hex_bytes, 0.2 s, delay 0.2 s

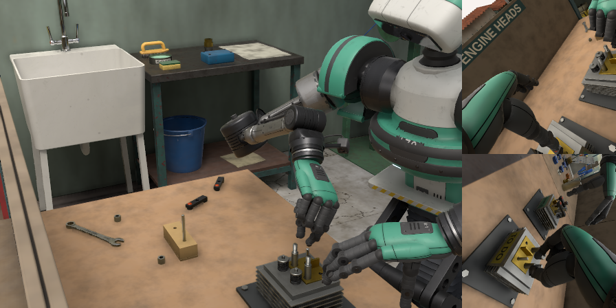R 131 528 881, -34 92 -18, 46 0 -89, 4, tips 15 33 124, 15 60 126, 6 43 74, -10 40 66, -21 39 59. L 188 476 653, -35 94 5, 91 35 -22, 96, tips 15 12 123, 21 -106 124, 4 -106 125, -13 -107 122, -28 -104 102. Base. Camera 1441, -1 38 92, 100 2 0

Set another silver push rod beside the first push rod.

70B68281D800800800EB3800800800800800800800800800800800800800800800800800800800800800000800800800800800800800800800800800800800800800800800800
